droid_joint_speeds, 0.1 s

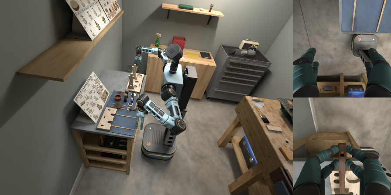R joints 87 79 -97 62 -83 81 -18, 429 -607 81, 0 5 -100, -100 0 0, 11, tips 18 -13 130, 19 14 130, -19 14 131, -19 -14 130. L joints 122 115 -97 134 -83 115 -68, 263 420 218, 0 0 -100, 0 -100 0, 112, tips 19 66 131, 19 -66 131, -19 -66 131, -19 66 131. Torso joints 689. Base. Camera 229 1178 1155, 1 -74 -67, -99 -11 11

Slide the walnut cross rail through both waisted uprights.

[-0.02, -0.01, 0.00, 0.03, 0.00, -0.02, 0.04, 1.00, 0.000, 0.000, 0.000, 0.000, 0.000, 0.000, 0.000, 0.000, 0.000, 0.000, 0.000, 0.000, 0.00, 0.00, 0.00, 0.00, 0.00, 0.00, 0.00, 0.00, 0.000, 0.000, 0.000, 0.000, 0.000, 0.000, 0.000, 0.000, 0.000, 0.000, 0.000, 0.000, 0.000, 0.000, 0.000, 0.00]
